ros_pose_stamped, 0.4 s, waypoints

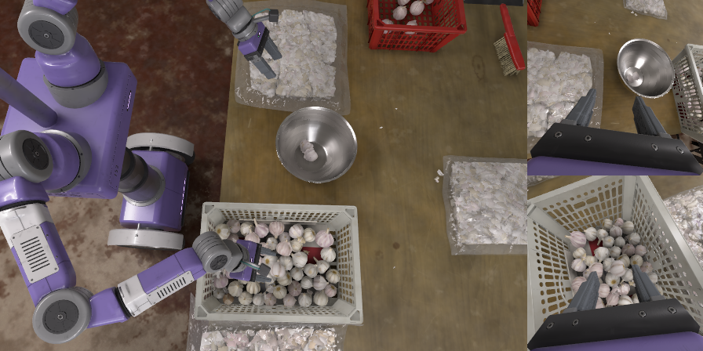R 568 -342 170, 58 -9 -81, -14 -99 1, 58. L 556 229 265, 58 -24 -78, -20 -97 15, 66. Camera 549 -370 1133, 0 28 -96, 100 5 1
right_pose: {position: {x: 0.5681, y: -0.3415, z: 0.1704}, orientation: {x: 0.949, y: -0.066, z: 0.308, w: 0.025}}
right_gripper: {position: 0.0585}
left_pose: {position: {x: 0.5561, y: 0.2287, z: 0.2648}, orientation: {x: 0.940, y: -0.073, z: 0.318, w: 0.102}}
left_gripper: {position: 0.0656}

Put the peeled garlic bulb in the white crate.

right_pose: {position: {x: 0.5506, y: -0.3394, z: 0.2214}, orientation: {x: 0.948, y: -0.064, z: 0.312, w: 0.023}}
left_pose: {position: {x: 0.5560, y: 0.2290, z: 0.2647}, orientation: {x: 0.939, y: -0.072, z: 0.321, w: 0.102}}
